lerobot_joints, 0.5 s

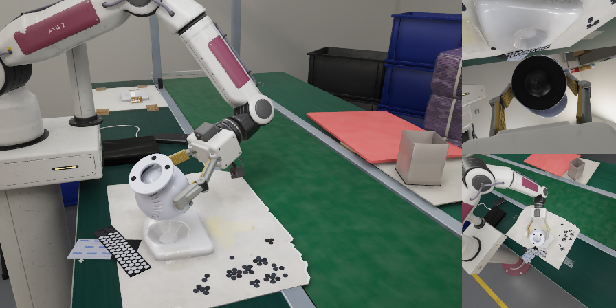R joints -67 60 84 136 -92 -23, 362 311 112, 41 -83 -38, 91 42 5, 114. Camera 1058 231 481, -88 28 -39, 30 95 1
{"j1.pos": -67.0, "j2.pos": 59.9, "j3.pos": 84.3, "j4.pos": 135.7, "j5.pos": -92.4, "j6.pos": -23.1, "grip.pos": 79}

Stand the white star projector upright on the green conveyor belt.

{"j1.pos": -66.7, "j2.pos": 55.8, "j3.pos": 81.8, "j4.pos": 136.9, "j5.pos": -88.1, "j6.pos": -8.8, "grip.pos": 68}
